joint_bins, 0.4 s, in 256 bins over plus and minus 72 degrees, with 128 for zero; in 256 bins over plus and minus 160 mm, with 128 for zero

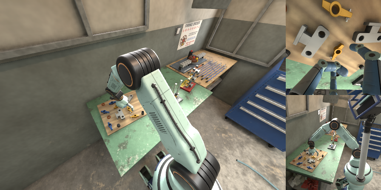R joints -5 33 99 -20 41 108, 490 -9 62, 0 -21 -98, 4 -98 21, 76, tips 0 27 108, 48 28 147, -48 28 147. Torso joints 241. Base. Head -37 47. Camera 38 162 709, 55 -42 -73, -61 -80 0

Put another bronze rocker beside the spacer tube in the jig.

128 134 130 124 120 130 138 128 128 126 128 128 128 128 128 128 128 128 128 128 128 128
